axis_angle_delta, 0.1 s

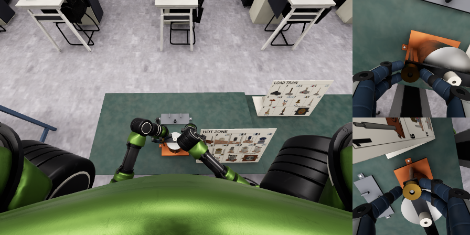R 302 -72 192, -1 -1 -100, -96 27 1, 28, tips 0 -23 145, 12 22 146, -12 22 146. L 301 83 191, -2 1 -100, 13 -99 -1, 26, tips 0 22 144, 12 -21 146, -12 -21 146. Base. Head 0 66. Camera 91 0 968, 41 0 -91, 0 -100 0

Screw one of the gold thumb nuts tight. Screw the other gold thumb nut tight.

right position: 0.0 0.1 0.0; rotation: 0.02 -0.01 1.00 31.0; gripper: 2.9; thumb: 0.0 -0.1 0.0; index: 0.0 0.1 0.0; middle: 0.0 0.1 0.0
left position: 0.0 0.0 0.1; rotation: 0.00 -0.03 1.00 32.1; gripper: 2.5; thumb: 0.0 -0.1 0.0; index: 0.0 0.0 0.0; middle: 0.0 0.1 0.0
base: 0.0 0.0 0.0
